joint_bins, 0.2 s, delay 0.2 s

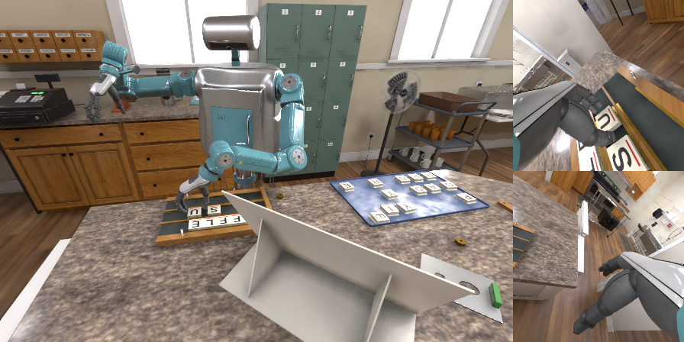R joints 69 73 -30 125 76 -97 42, 421 -342 314, 0 0 -100, 100 0 0, 96, tips 15 -12 123, 21 106 124, 4 106 125. L joints 44 15 -40 92 47 -76 -16, 502 33 51, 0 0 -100, -51 86 0, 51, tips 15 -14 125, 22 -80 126, 4 -80 125. Torso joints 367. Base. Camera 1033 458 542, -82 -31 -48, -35 94 -1

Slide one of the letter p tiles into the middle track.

128 128 128 128 128 128 128 255 128 128 128 128 128 128 128 128 128 111 154 141 156 142 125 126 137 128 128 128 128 128 128 128 128 128 128 128 128 128
